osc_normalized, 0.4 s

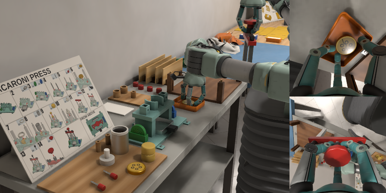R 275 -297 337, 0 0 -100, 24 97 0, 20, tips 0 -19 146, 16 8 145, -16 8 145. L 474 -217 23, 6 -4 -100, 81 -59 7, 48, tips 0 65 147, 14 -8 147, -13 -8 146. Base. Camera 102 1189 620, 36 -86 -37, -92 -39 0

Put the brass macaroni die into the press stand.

[0.000, 0.000, 0.000, 0.000, 0.000, 0.000, 0.52, 0.000, 0.006, 0.000, 0.000, 0.000, 0.000, 0.000, 0.000, 0.000, -0.001, 0.024, 0.244, 0.003, 0.003, 0.013, 0.33, 0.000, 0.000, 0.000, 0.000, 0.000, 0.000, 0.000, 0.000, 0.000, 0.000, 0.000, 0.000]
